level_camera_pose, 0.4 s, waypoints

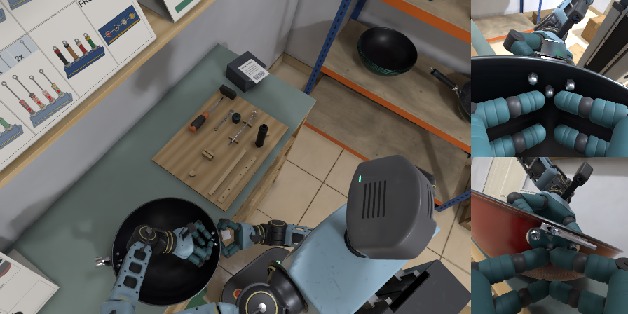R 20 1038 256, -96 -23 -17, -7 -38 92, 0, tips 19 -7 109, 19 8 109, -19 6 111, -19 -7 112. L 15 1039 242, 83 55 12, 28 -21 -94, 8, tips 19 12 109, 19 -12 109, -19 -11 109, -19 12 109. Base. Camera 1090, 8 88 46, 100 -9 0
R505760314404477483493462592000t500500500i500500500m500500500r500500500 L504760311583555512528479406008t500500500i500500500m500500500r500500500 B500500500

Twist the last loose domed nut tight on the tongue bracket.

R505760314404478483493462592000t500504498i500493495m500498499r500502499 L504760311582555513528481406000t500495499i500507500m500507500r500493500
